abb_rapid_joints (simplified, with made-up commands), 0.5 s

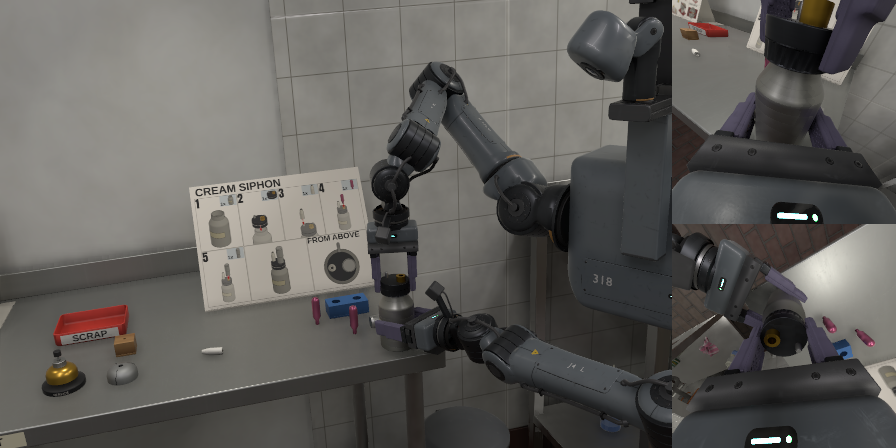R joints 19 131 -5 139 -69 38 -86, 272 -402 981, -1 0 -100, 68 -73 0, 57. L joints 66 -10 -98 92 0 -15 -113, 272 -407 900, -1 -99 -14, -100 2 0, 70. Torso joints 254. Base. Camera 1165 421 1504, -64 -70 -31, -72 69 -8
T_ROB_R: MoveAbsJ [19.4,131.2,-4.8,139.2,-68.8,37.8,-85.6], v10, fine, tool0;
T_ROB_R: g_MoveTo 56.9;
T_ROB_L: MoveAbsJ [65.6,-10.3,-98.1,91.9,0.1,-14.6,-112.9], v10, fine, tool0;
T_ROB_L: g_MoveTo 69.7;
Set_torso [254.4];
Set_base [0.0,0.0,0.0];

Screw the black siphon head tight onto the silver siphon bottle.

T_ROB_R: MoveAbsJ [19.5,130.5,-4.5,139.1,-69.6,37.8,-71.7], v10, fine, tool0;
T_ROB_R: g_MoveTo 47.3;
T_ROB_L: MoveAbsJ [65.7,-10.3,-98.0,91.8,0.0,-14.7,-112.7], v10, fine, tool0;
T_ROB_L: g_MoveTo 59.9;
